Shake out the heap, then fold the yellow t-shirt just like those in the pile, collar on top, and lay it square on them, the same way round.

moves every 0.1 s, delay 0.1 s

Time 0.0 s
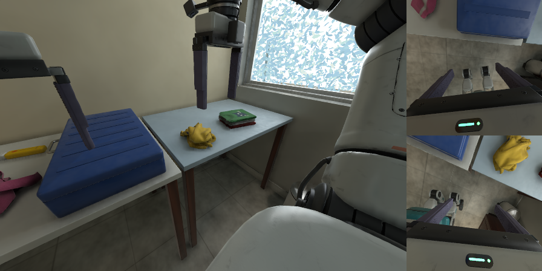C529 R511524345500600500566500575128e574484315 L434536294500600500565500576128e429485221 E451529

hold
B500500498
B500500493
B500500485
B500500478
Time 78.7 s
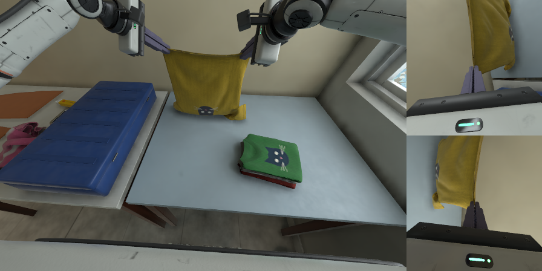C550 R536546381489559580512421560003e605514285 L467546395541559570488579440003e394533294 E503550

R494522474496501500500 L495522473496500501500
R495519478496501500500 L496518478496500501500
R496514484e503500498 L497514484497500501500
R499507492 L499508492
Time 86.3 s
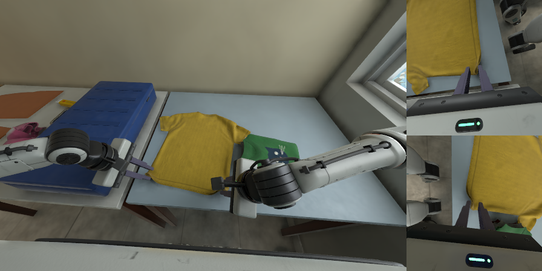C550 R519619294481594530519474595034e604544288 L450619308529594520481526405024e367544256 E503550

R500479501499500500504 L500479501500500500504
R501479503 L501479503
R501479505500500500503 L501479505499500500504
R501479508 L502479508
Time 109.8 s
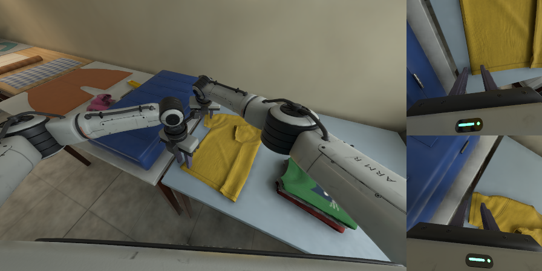C550 R506624390506590544600497493038e542549299 L482625321503600498585497447038e408557299 E503550

R500505500 L500506500
R500504500 L500503500
L500502500
hold
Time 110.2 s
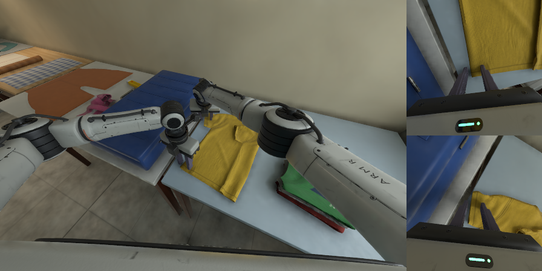C550 R506626390506590544600497493038e541551298 L482627321503600498585496447038e409558299 E503550

hold
R502500500500500500494 L501502499500500500495
R503500500500500500489 L502502499500500500489
R504501501 L503502498
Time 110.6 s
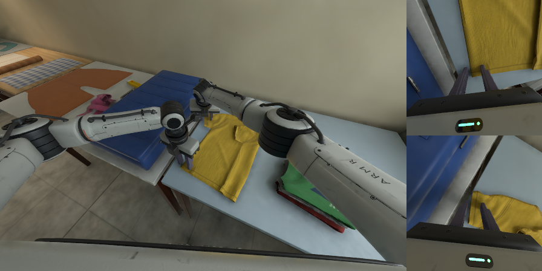C550 R506626390506590544600497493038e542551299 L482627321503600498585496447038e409558299 E503550

R503501500500500500483 L503502498500500500484
R503500500 L502502498
R503500500500500500478 L501502498500500501494
R504501500 L502502498
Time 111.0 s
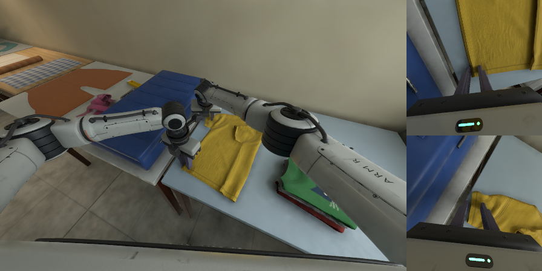C550 R507626390506590544600497493038e544551299 L484627320504600498585496447016e409558299 E503550

R504501500500500500472 L502502498500500501495
R503500500e504496502 L503502498
R502501500499500500495 L502502498500500500494
R503501500499500500495 L502502498500500500494
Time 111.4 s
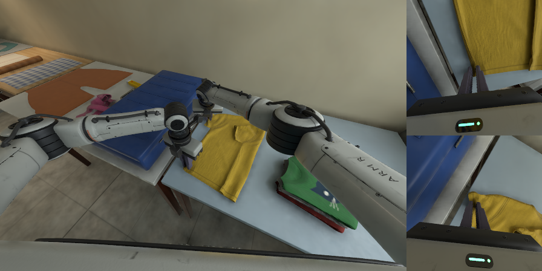C550 R509626390506590544600496493004e546550300 L485627319503600498585497447004e411558300 E503550

R503501499 L502503498
hold
hold
hold
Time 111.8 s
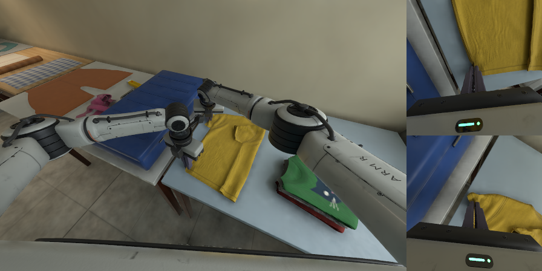C550 R510626390506590543600496493004e547550300 L485627319503600499585497447003e411558300 E503550

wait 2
R502496500500501501500 L501500498
R504490498 L501498498500500501500e501496502
R507484497500502502500 L502495499501500502500e504493504
R509481494500504502500 L503492498501500502500
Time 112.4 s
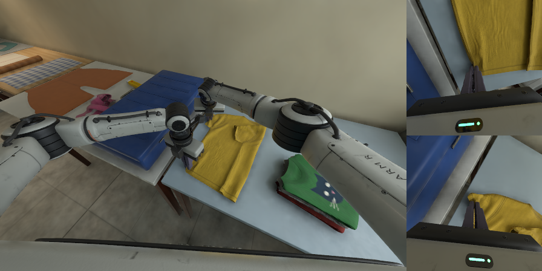C550 R511624389506590543600497492004e550549301 L486627318502600499585497447003e411558300 E503550

R511480493500505502500 L503491497501500502500
R512481492500505501500 L504491498502500503500
R514482492500506500500 L505492497502500504500
R515483491500507500500 L506493496502500504500
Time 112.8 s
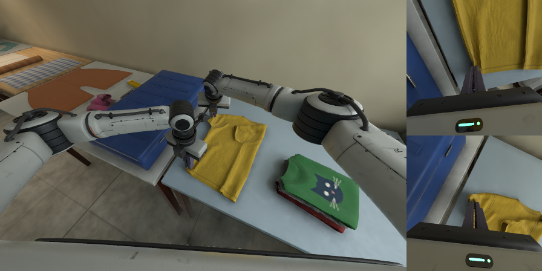C550 R515616386507590544599500485004e561544302 L487623317499600501585502447003e414555302 E503550

R516485490500507501500 L507493496503500504500
R517487489501508502500 L507494496503500504500
R518489489502509503500e525493497 L507495496502500504500
R518490489503510505500e527494496 L507496495502500504500
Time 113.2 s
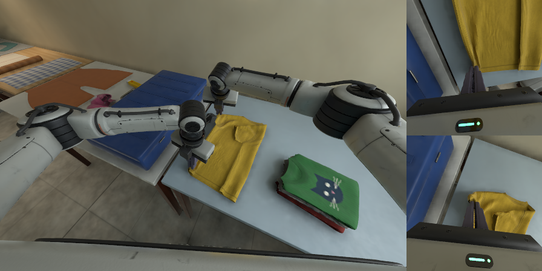C550 R522609382510589544597502474004e570541302 L490620316492600505584509447003e420554304 E503550

R519492488504511506500e531495493 L507496495503500505500
R520494487504511506500 L508496495503500504500
R520497488502510506500 L509497495502500504500
R520500488501509506500 L508500495502500504500e519493504
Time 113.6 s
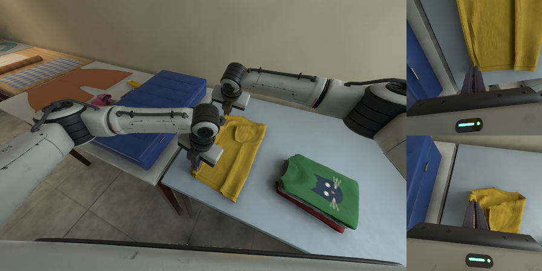C550 R531605376510587548591512460004e583538299 L493618313486599509584517448003e427553306 E503550

R520504488500509506500 L508501495503500505500e519488505
R520506488499508506500 L508501495503500505500e520490504
R519509488498508506500 L508503495503500505500e521494502
R519510489498508505500 L508504496503500504500e520494501
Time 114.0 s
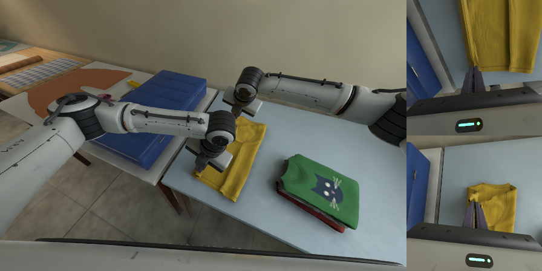C550 R540606371508588547583520448004e594540295 L497618311479597513582525448003e436549308 E503550

R518512489499508505500 L508504495503500504500e520492501
R516513489500508505500 L507505495503500505500e522494500
R515515490500507505500 L508505495503500505500e523495499
R515517491501507505500 L508506495503500504500e521493499
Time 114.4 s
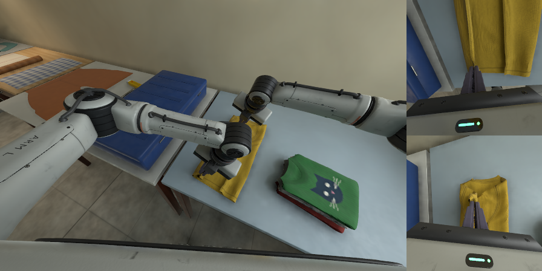C550 R548611366507589545574526438004e602543290 L500621309472594518580533450003e446546308 E503550

R514518492502507505500 L507508496503500504500e520495498
R511517493502506505500 L505508497503500505500e520497497
R508515495501505505500 L504506497502500504500
R506512496501504504500 L503504498501500503500
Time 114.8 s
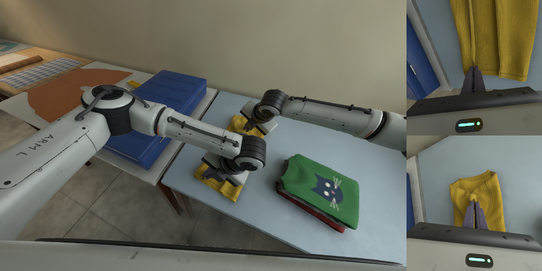C550 R553618362504588547565533431004e608547285 L503623307465591522577541452003e456544307 E503550

hold
hold
R500500500
hold
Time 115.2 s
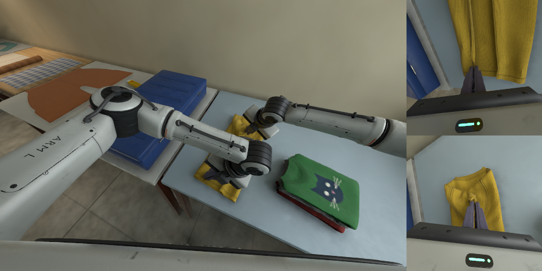C550 R555621361503588547561536430004e610549283 L504624307463590523576544452003e458544307 E503550

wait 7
R501500499500501500500 L501500499
R502500498499502501500
R503500497499503501500 L502501499
R504500496499504501500 L503501499500500499500
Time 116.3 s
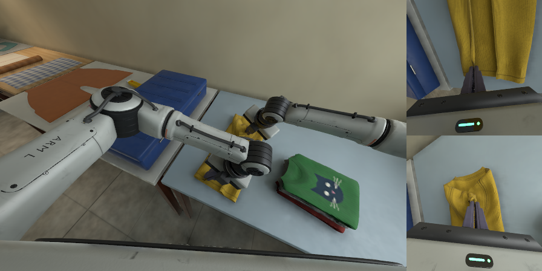C550 R555621361503588547560536429004e610549282 L504624306463590523576544452003e459544307 E503550

R504500496499505501500 L503500498
R503500496500505501500 L502500498
R503501497500504501500 L502500499
R503501498 L501500499
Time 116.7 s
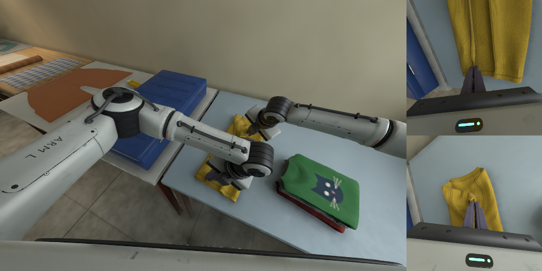C550 R557621359505589546555536424004e611549282 L506624306464590523577543452003e459545306 E503550

R501500499 L501500499499500499500
L500500500
L500500501500500500500
L500500500
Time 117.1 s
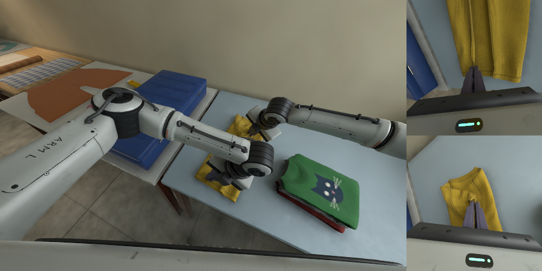C550 R558621359505589545553536423004e612549281 L506624306465591522577542452003e459545306 E503550

hold
hold
hold
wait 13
R500500500500501500510 L500500500500500500511
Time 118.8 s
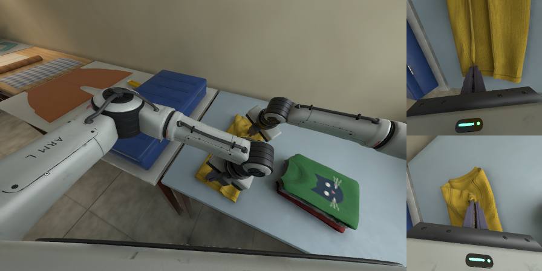C550 R558621359505589545553536423004e611549281 L506624306464591522577542452003e459545306 E503550

L500499500
R500499500500500500520 L500499500500500500517
R500498499499500500500 L501498500500500499500
R501497497498500500500 L502498499499500498500
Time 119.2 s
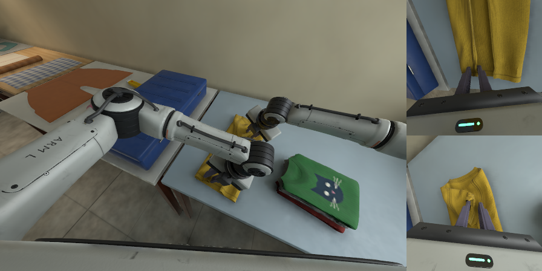C550 R558621358505589545553536423024e611549281 L506624306464591522577542452020e459545306 E503550

R501496495497501499500 L504498497498500497500
R502496492496501498500e498493503 L506498496496500495500
R503496489496501498500e501491501 L508497495495500493500
R504495487496501498506e503493499 L509494495495500493508
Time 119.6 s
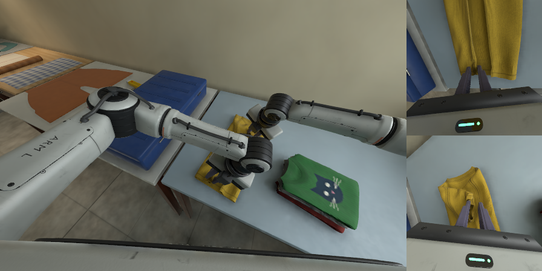C550 R558620356508591541552531421024e611548282 L508623304470594518579535450020e457545307 E503550

R505492486496502497500e503494499 L508488495496500493500
R505486487496502497514e502492500 L507481496496500492518
R503477489496501498500 L504476497495500492500
R502471493496501498500 L502474499495500493500
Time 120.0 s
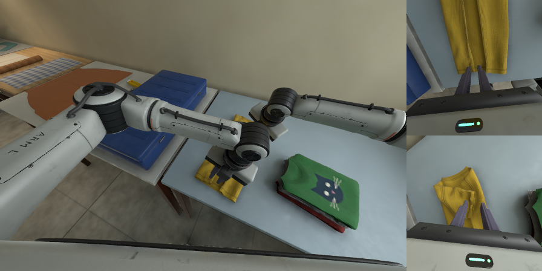C550 R560615350512593535552524418038e612544282 L512617302482598512583522448025e452543308 E503550

R501481496 L501483499497500496500
R500494499
hold
hold
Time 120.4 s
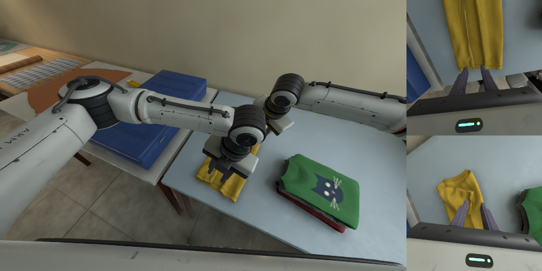C550 R561608348513594532551522417038e612541282 L512611302487599508584516447038e447541309 E503550

L500500500
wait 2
R499500501
L499500500 B500500498
R498500501 L498500500500499500500 B500500495
